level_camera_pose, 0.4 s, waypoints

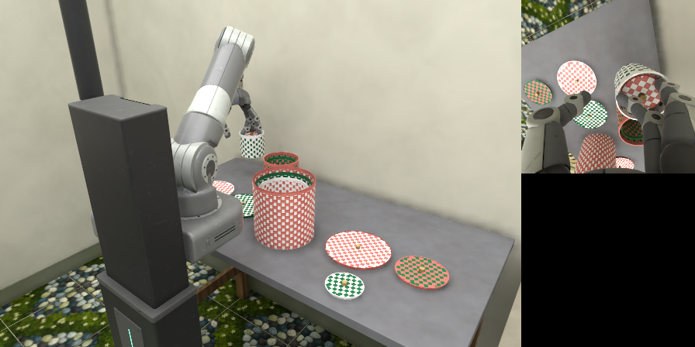R -110 495 1548, -2 100 0, 90 2 44, 44, tips 0 -42 176, 30 88 179, 0 25 180, -30 88 178. Base. Camera 718, -1 41 91, 100 3 0
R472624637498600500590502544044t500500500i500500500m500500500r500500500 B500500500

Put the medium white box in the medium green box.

R484609625498600499590502544028t500500501i500507497m500489497r500506497
